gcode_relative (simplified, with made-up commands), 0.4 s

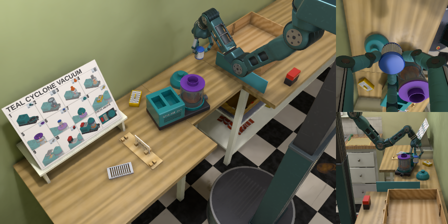R 575 -74 1088, 1 -1 -100, -91 42 -1, 42, tips 0 -30 152, 25 14 152, -25 14 152. Base. Camera -229 982 2096, 46 -47 -75, -71 -70 0

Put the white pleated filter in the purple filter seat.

G91 G1 X-36.2 Y77.1 Z28.8 A0.2 B0.2 C7.7 S27.3
